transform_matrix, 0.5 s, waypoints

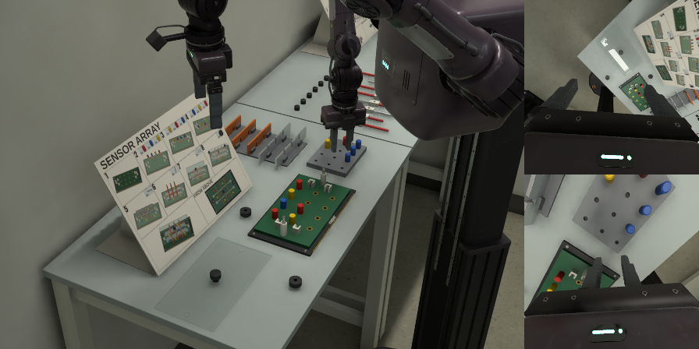R 65 -384 946, 0 -1 -100, -100 5 0, 30. L 512 -12 1336, 0 0 -100, 0 -100 0, 110. Base. Camera 764 1111 1967, -25 -79 -56, -95 30 0
right matrix: -0.053 -0.999 -0.002 0.065 -0.999 0.053 -0.005 -0.384 0.005 0.001 -1.000 0.946; gripper: 0.030
left matrix: 1.000 0.000 -0.003 0.512 0.000 -1.000 0.001 -0.012 -0.003 -0.001 -1.000 1.336; gripper: 0.110
base: 0.000 0.000 0.000

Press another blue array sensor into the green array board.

right matrix: 0.124 -0.992 -0.001 0.024 -0.992 -0.124 -0.004 -0.422 0.004 0.001 -1.000 0.914
left matrix: 1.000 0.000 -0.001 0.512 0.000 -1.000 0.000 -0.012 -0.001 0.000 -1.000 1.336
base: 0.000 0.000 -0.001
